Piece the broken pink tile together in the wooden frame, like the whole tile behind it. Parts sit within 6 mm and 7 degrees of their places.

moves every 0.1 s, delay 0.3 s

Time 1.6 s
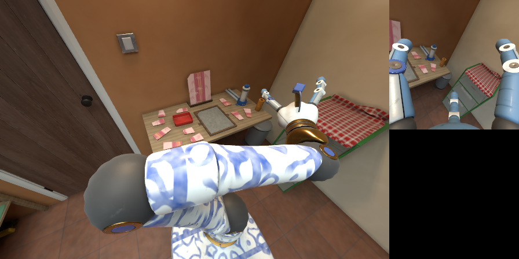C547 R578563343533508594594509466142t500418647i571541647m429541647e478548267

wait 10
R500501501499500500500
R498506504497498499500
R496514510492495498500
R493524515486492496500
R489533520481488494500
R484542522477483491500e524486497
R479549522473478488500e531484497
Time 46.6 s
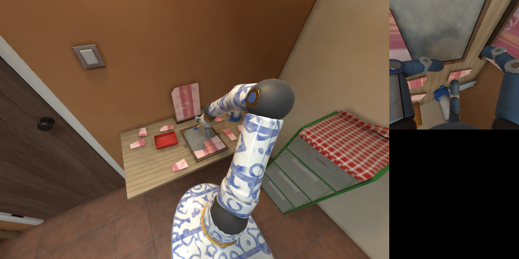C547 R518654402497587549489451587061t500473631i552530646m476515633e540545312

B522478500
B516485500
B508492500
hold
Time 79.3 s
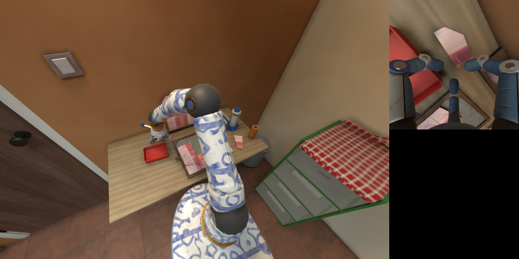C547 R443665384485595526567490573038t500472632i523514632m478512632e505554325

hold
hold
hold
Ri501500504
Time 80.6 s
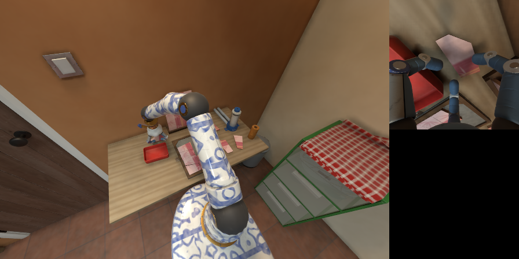C547 R440670385496599514566492575049t500472633i536521640m475514633e499565334

Ri505503502
Ri505502502
R500500500i505502502
R500504501i504502502
R500508501501501500500i504503502
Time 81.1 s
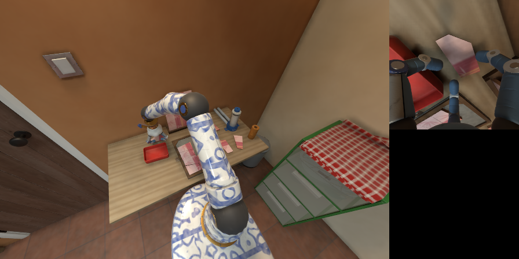C547 R440670385496599514566492575054t500472633i542525644m475514633e499565334

R500511501i503502501
R500511500
R500509500
R500506500
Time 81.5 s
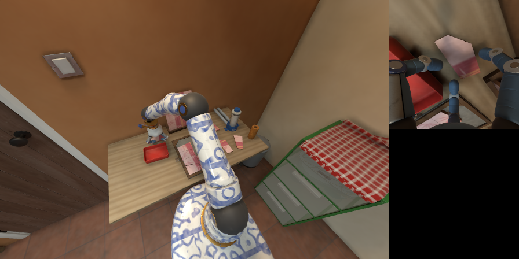C547 R440671385496599515567492574059t500472633i548527646m475514633e498566335

hold
hold
hold
Ri487492500
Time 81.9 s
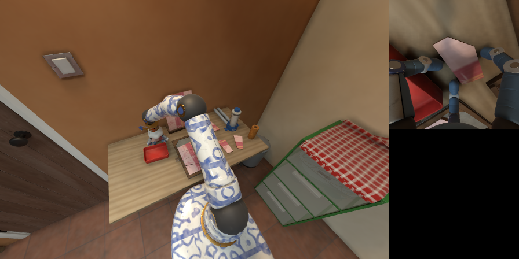C547 R440675385496599515567492574060t500472633i549529646m475514633e497568335

hold
Ri487493500
Ri488493500
Ri487493499
hold
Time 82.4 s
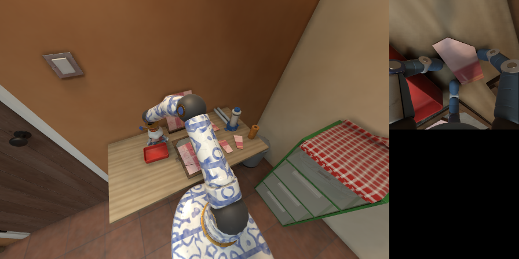C547 R440675385496599515567492574054t500472633i542524647m475514633e497568335

hold
Ri489494498
Rt500502499
Ri490493498
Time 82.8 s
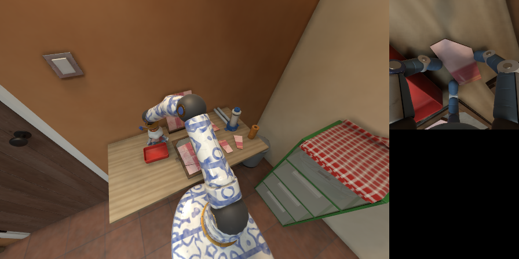C547 R440675385496599515567492574053t500470633i539523647m474513633e497568335

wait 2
R500496500
R500490500
R500481500501500501500
R501474500503500503500
R504471499506499505500
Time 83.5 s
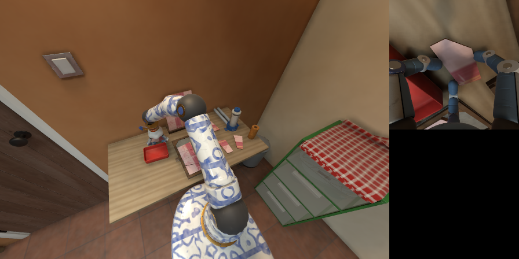C547 R440675385496599515567492574053t500470633i539523647m474513633e497567335

R509472498509498507500
R519478497512497509500
R531485495514495509500e526468471
R545492492513493505500e526471469
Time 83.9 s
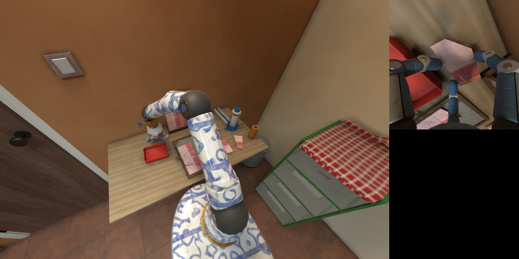C547 R440667385493598518567491574053t500470633i539522647m474513633e501561331

R556498490511492501500e523476470
R560505491504492496500e525485482
R559512492497492491500e530495499
R550519495489493489500e534508517
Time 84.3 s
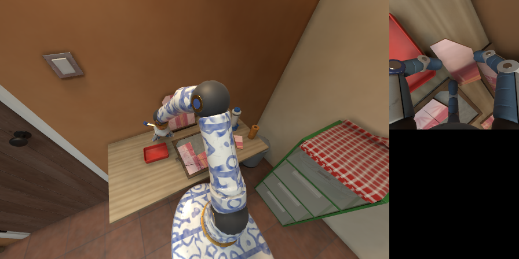C547 R452658384479591536563484576053t500470633i538522647m474513633e511548319

R537523497484494489500e531517529
R522519499485496492500e522518528
R511513499489498495500e512514520
R505506499
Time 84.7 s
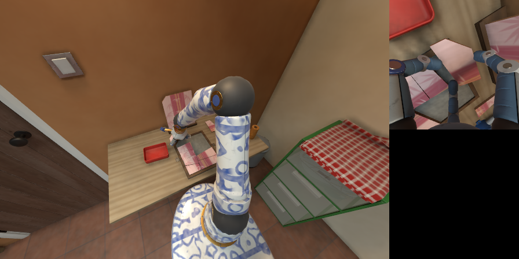C547 R476662380483593532552480583053t500470633i538522647m474513633e523545317

R502502500498500499500
hold
hold
hold
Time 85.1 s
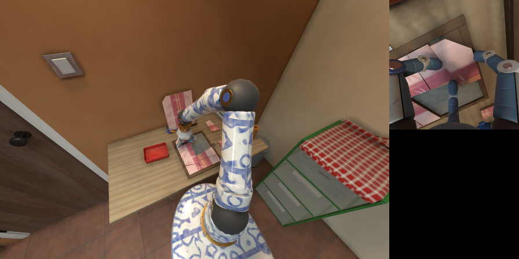C547 R482669379490598517547490588053t500470633i538522647m474513633e529551325

R500502500
R500504499500500499500
R500505499
R499505499
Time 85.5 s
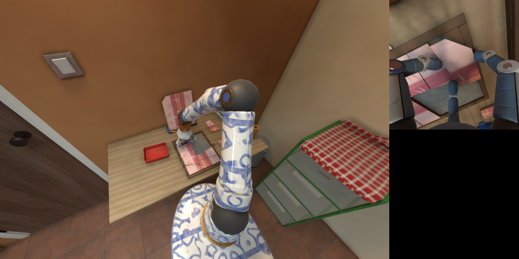C547 R483669379490598516547490588053t500470633i538522647m474513633e529551326

R500506500
R500504499
R501502496499501500500
R501500496
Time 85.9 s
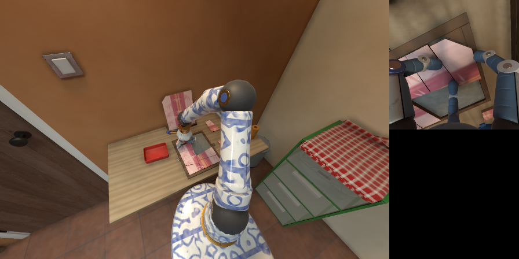C547 R482671379491598516547490588053t500470633i538522647m474513633e528552327

R501500498
hold
hold
Ri515508500
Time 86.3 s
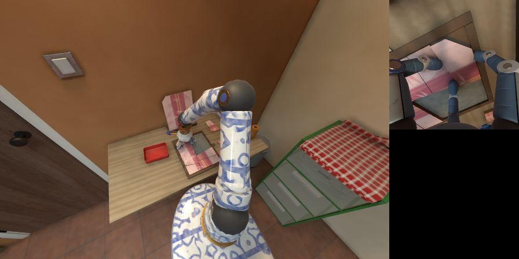C547 R483672378491598515548491587053t500470633i538523647m474513633e527552327

hold
Ri515509500
Ri512507499
Ri504502499
Ri500500499
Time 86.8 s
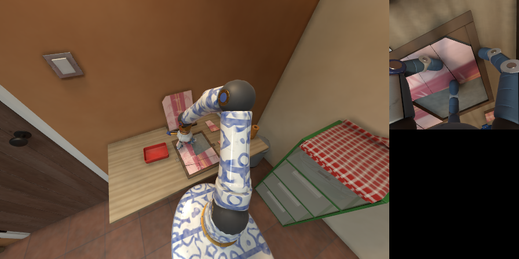C547 R483672378491598515548491587058t500472632i547527648m475514633e527552327

hold
Ri498499500
hold
hold
R500489500
